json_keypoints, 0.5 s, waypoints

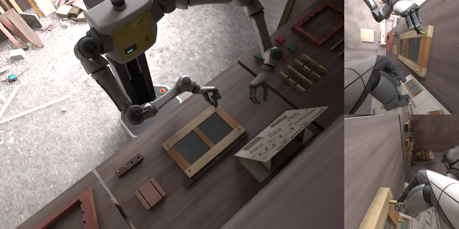R 547 195 59, 78 -6 -62, 14 99 8, 0, tips 17 41 135, 18 53 135, 7 47 77, -11 44 68. L 718 336 175, 66 -24 -71, 34 94 0, 30, tips 15 -27 134, 25 -73 135, 6 -74 135, -11 -74 131. Base. Camera 1029 -380 1388, -40 23 -89, 62 78 -8
{"right": {"points": [453.5, 202.2, 133.6, 546.0, 185.1, 58.4, 548.9, 204.8, 60.1], "thumb": [16.9, 41.0, 134.8], "index": [18.3, 52.9, 134.8], "middle": [6.6, 46.9, 77.2], "ring": [-10.5, 43.6, 68.4]}, "left": {"points": [638.4, 364.3, 260.4, 726.6, 359.5, 175.3, 709.6, 312.0, 175.3], "thumb": [14.7, -27.2, 133.9], "index": [24.8, -73.5, 135.3], "middle": [6.1, -74.1, 135.2], "ring": [-11.2, -74.5, 131.4]}, "base": [0.0, 0.0, 0.000]}

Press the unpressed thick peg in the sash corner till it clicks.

{"right": {"points": [454.4, 201.1, 118.6, 546.1, 183.5, 42.5, 549.0, 203.3, 44.1], "thumb": [22.0, 78.6, 116.7], "index": [25.5, 20.1, 115.6], "middle": [6.6, 46.9, 71.6], "ring": [-10.5, 44.9, 62.8]}, "left": {"points": [639.4, 364.5, 259.5, 727.6, 360.2, 174.3, 710.4, 311.8, 174.3], "thumb": [14.4, -26.5, 134.1], "index": [24.8, -73.8, 135.5], "middle": [6.1, -74.0, 135.2], "ring": [-11.3, -74.7, 131.4]}}
